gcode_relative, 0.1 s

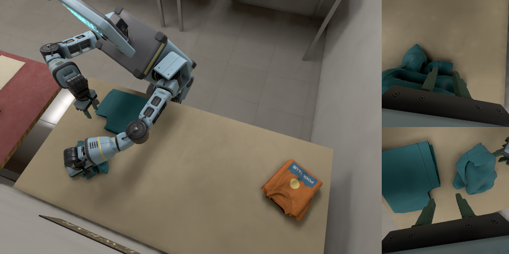R 462 41 216, 13 5 -99, 92 37 14, 50. L 697 194 58, 11 -4 -99, 97 -21 12, 37. Base. Camera 565 853 1239, -32 -32 -89, -66 75 -3

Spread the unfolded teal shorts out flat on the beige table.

T2 G91 G1 X1.8 Y-0.3 Z-7.8 A0.1 B1.5 C-0.4 S36.6
